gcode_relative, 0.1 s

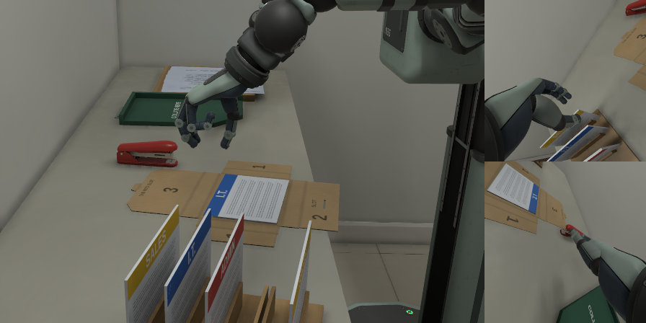R 428 -273 122, -4 5 -100, 79 62 0, 25, tips 46 87 63, 22 120 81, 4 129 85, -15 122 81. L 525 408 257, 1 -1 -100, -96 27 -1, 32, tips 12 -17 104, 20 -61 105, 5 -62 105, -9 -34 55. Base. Camera 553 1270 579, -8 -92 -38, -100 8 3

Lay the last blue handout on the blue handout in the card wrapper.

T2 G91 G1 X4.8 Y25.8 Z0.3 A0.2 B0.0 C-0.3 S32.2
